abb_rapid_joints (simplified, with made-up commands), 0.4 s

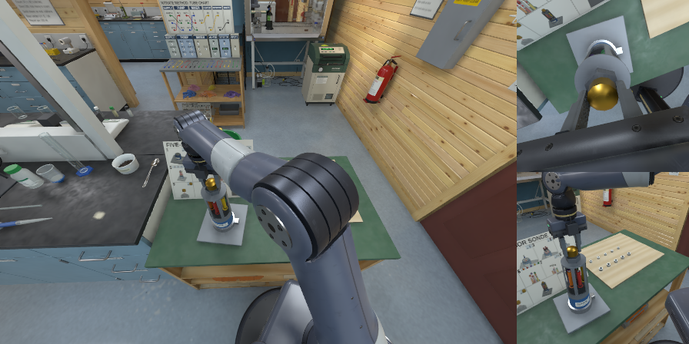R joints -73 42 54 0 84 45, 222 527 308, 0 -1 -100, 46 -89 1, 39. Torso joints 551. Base. Head 33 49. Camera 6 197 774, 56 36 -75, 54 -84 0
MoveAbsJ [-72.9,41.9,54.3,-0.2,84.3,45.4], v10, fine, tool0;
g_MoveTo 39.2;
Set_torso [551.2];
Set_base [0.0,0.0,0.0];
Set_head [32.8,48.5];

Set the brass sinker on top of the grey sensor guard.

MoveAbsJ [-72.9,41.7,54.5,-0.3,83.9,94.0], v10, fine, tool0;
g_MoveTo 0.4;
Set_head [32.6,48.5];
